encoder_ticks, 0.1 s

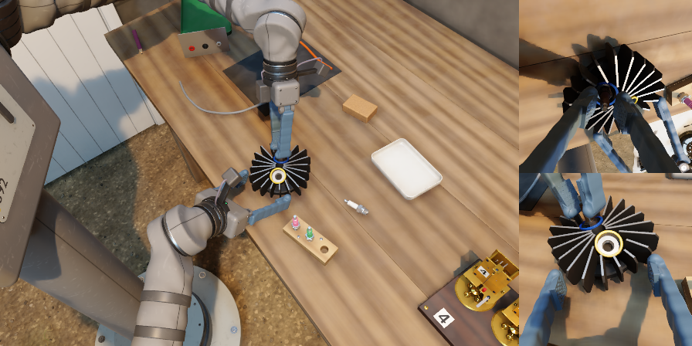R joints 33 29 -74 121 26 -62 -124, 443 84 28, 53 62 -57, 76 -65 0, 96. L joints 65 48 -75 102 -116 91 -145, 490 163 64, -10 -36 -93, 25 -91 33, 20. Camera 498 -369 768, -7 56 -83, 99 -6 -12
2428,2381,1204,3420,2341,1344,633,96,2782,2596,1197,3206,724,3088,403,20

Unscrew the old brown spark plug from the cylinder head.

2427,2381,1203,3418,2340,1346,633,56,2782,2596,1197,3206,724,3088,403,20
